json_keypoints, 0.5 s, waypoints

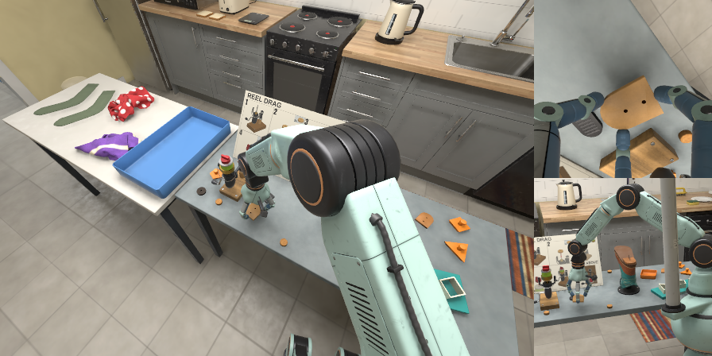R 427 369 822, 2 4 -100, -5 100 3, 61, tips 0 -33 147, 42 24 147, -29 17 147. Base. Camera 45 229 1517, 59 15 -79, 25 -97 0
{"arm": {"points": [424.8, 364.6, 942.3, 429.1, 328.4, 821.1, 425.3, 409.1, 823.8], "thumb": [0.0, -33.3, 146.6], "index": [41.7, 23.9, 146.8], "middle": [-29.3, 17.1, 146.7]}, "base": [0.0, 0.0, 0.000]}

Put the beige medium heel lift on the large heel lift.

{"arm": {"points": [397.6, 306.9, 1013.9, 416.5, 308.4, 891.0, 439.7, 365.6, 912.7], "thumb": [0.0, -31.6, 146.2], "index": [39.3, 22.7, 146.8], "middle": [-26.9, 15.8, 146.2]}}
